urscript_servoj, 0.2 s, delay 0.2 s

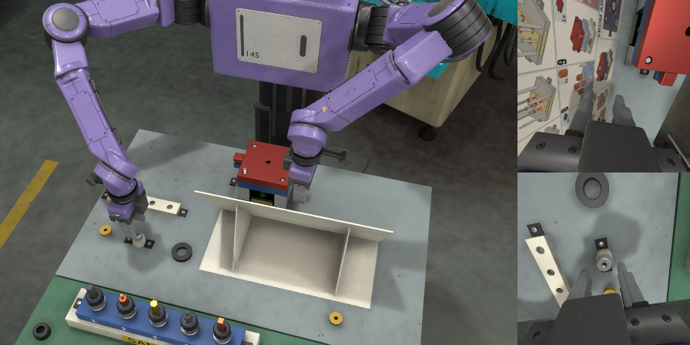R joints 101 48 51 98 -67 -68 -25, 499 -262 898, 0 0 -100, 100 0 0, 42. L joints 134 25 36 129 -56 -52 -4, 367 123 994, 0 0 -100, -100 6 0, 32. Torso joints 845. Base. Camera 1134 222 1975, -62 -17 -77, -26 97 0
servoj([1.7575, 0.8445, 0.8854, 1.7073, -1.1780, -1.1901, -0.4439]) # right
rq_move(142) # right
servoj([2.3463, 0.4360, 0.6359, 2.2478, -0.9796, -0.9086, -0.0649]) # left
rq_move(169) # left
set_torso([0.845])
set_base([0.000, 0.000, 0.0000])

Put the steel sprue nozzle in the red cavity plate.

servoj([1.6784, 0.8093, 0.8885, 1.6543, -1.2350, -1.1304, -0.4517]) # right
set_base([0.000, 0.000, 0.0002])
